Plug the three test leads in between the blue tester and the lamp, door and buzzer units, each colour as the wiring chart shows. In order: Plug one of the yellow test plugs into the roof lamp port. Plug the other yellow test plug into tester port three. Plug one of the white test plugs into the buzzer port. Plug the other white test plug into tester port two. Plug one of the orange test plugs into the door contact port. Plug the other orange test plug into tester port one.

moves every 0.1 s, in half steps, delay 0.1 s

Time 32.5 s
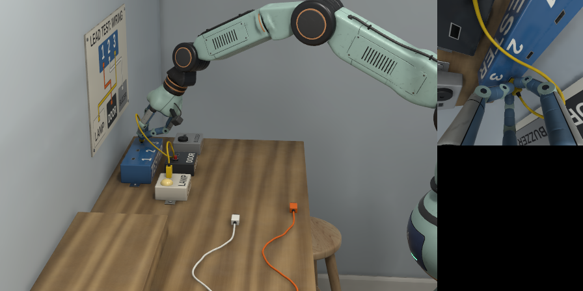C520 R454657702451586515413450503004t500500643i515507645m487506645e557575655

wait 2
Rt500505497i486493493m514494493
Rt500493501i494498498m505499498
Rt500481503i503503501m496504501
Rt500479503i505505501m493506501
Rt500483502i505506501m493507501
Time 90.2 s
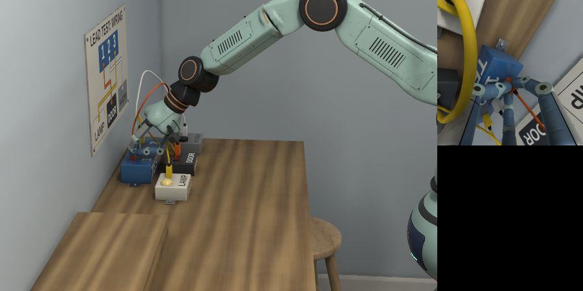C520 R451658672438578505422438508009t500493642i513504645m485505645e559565644

R519466498t500490502m493508501
R537444497t500493500i507505500m493506500
R552428493499500497500t500496500i505502500
R570428486499500493500i503501500m497501500
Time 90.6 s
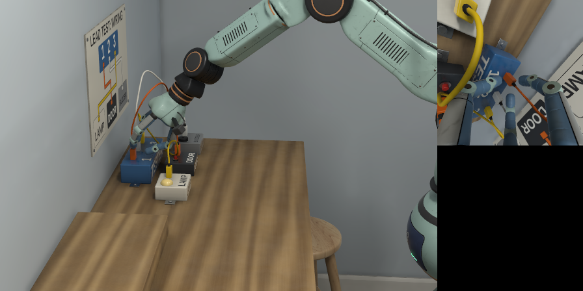C520 R457649672438578505422438508037t500474647i523514647m477514646e566555641

R586436480499500488500t500497500i503501500m498500500
R599448477498500486500
R605458473499500482500t500498500i502501500m498501500
R606464471500500480500t500498500
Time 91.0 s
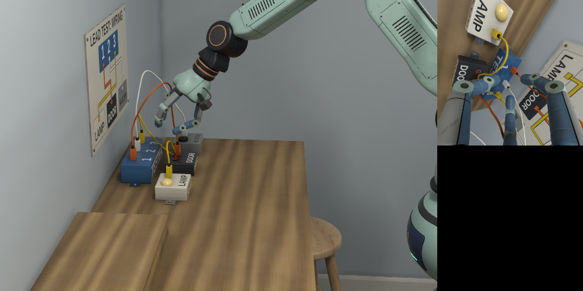C520 R476636667444583504418444509043t500471647i526515647m475515646e582540635

R604466471498500481500t500498500i502501500m498501500
R604466471498500481500t500498500i501501500
R598468474499500482500t500498500i501501500m498501500
R585472478499500484500
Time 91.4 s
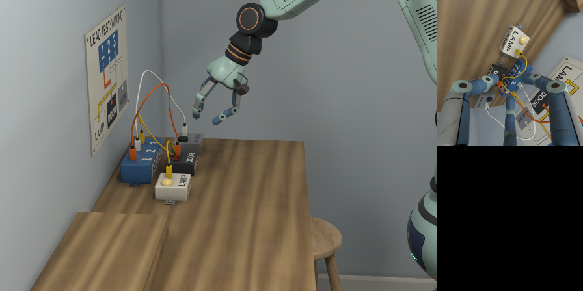C520 R499629661455589504411455509047t500468647i527516647m473516646e598530629

R571476480498500486500
R553482485499500488500
R537490491500500491500
R519496498
